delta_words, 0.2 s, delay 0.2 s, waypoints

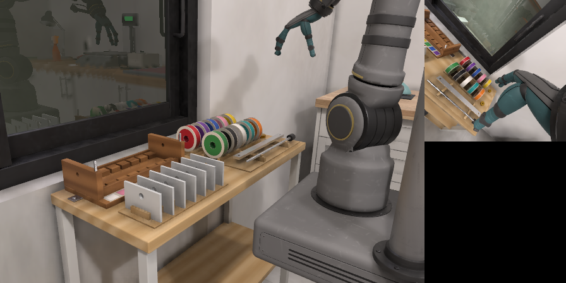R 224 46 966, 0 100 0, -82 0 57, 81, tips 13 -10 103, 18 89 104, 3 90 105. Base. Camera 322, 1 30 95, 100 -2 0

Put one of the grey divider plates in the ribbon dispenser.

R left 46 down 18 near 10 tipnear 3 ccw 9 tipleft 2 B500500500
